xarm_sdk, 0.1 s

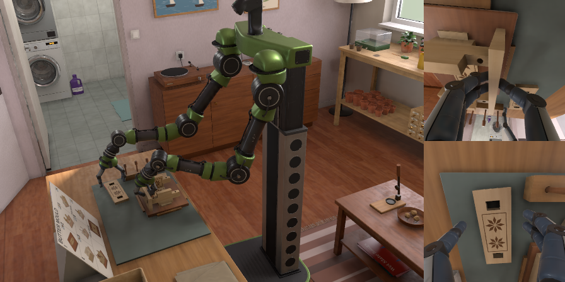R 728 -227 894, 0 0 -100, -98 -18 0, 97, tips 0 -57 146, 12 57 147, -12 57 147. L 591 -7 923, -1 -40 -92, 100 7 -4, 7, tips 0 12 144, 12 -12 146, -12 -12 146. Base. Camera 746 1570 1996, -26 -84 -47, -94 32 -5
right.set_servo_cartesian([728.4, -227.0, 894.4, 179.9, 0.1, -79.6])
right.set_gripper_position(655)
right.move_thumb(0.0, -57.4, 145.6)
right.move_index(11.5, 56.9, 146.9)
right.move_middle(-11.5, 56.8, 146.8)
left.set_servo_cartesian([591.3, -6.9, 922.9, -177.5, 23.3, 94.9])
left.set_gripper_position(50)
left.move_thumb(0.0, 12.3, 143.9)
left.move_index(11.5, -12.1, 146.0)
left.move_middle(-11.5, -12.3, 146.1)
base.move(0.0, 0.0, 0.0)

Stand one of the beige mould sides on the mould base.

right.set_servo_cartesian([728.5, -227.0, 894.5, 179.8, 0.2, -79.4])
right.set_gripper_position(657)
right.move_thumb(0.0, -57.3, 145.6)
right.move_index(11.5, 57.1, 146.7)
right.move_middle(-11.5, 57.0, 146.6)
left.set_servo_cartesian([587.7, -7.6, 922.2, -175.9, 23.6, 95.6])
left.set_gripper_position(0)
left.move_thumb(0.0, -12.6, 130.1)
left.move_index(11.5, 9.8, 135.0)
left.move_middle(-11.5, 9.8, 135.2)
base.move(0.1, 0.0, 0.0)
